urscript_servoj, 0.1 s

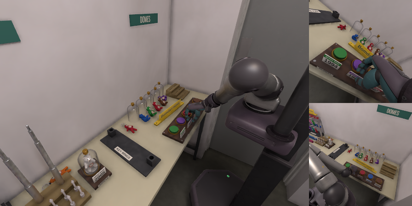R joints -88 66 -53 148 -15 -52 71, 339 140 917, 9 4 -99, 97 23 10, 16, tips 15 31 124, 24 62 125, 6 62 125, -10 40 62, -21 39 56. Torso joints 778. Base. Camera -43 797 1499, 62 -57 -54, -68 -73 0
servoj([-1.5285, 1.1553, -0.9214, 2.5762, -0.2641, -0.9046, 1.2461])
rq_move(213)
set_thumb([0.015, 0.031, 0.124])
set_index([0.024, 0.062, 0.125])
set_middle([0.006, 0.062, 0.125])
set_ring([-0.010, 0.040, 0.062])
set_little([-0.021, 0.039, 0.056])
set_torso([0.778])
set_base([0.000, 0.000, 0.0000])

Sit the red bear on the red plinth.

servoj([-1.5286, 1.1466, -0.9291, 2.5787, -0.2734, -0.9014, 1.2446])
rq_move(214)
set_thumb([0.015, 0.032, 0.124])
set_ring([-0.010, 0.040, 0.063])
set_little([-0.021, 0.039, 0.057])
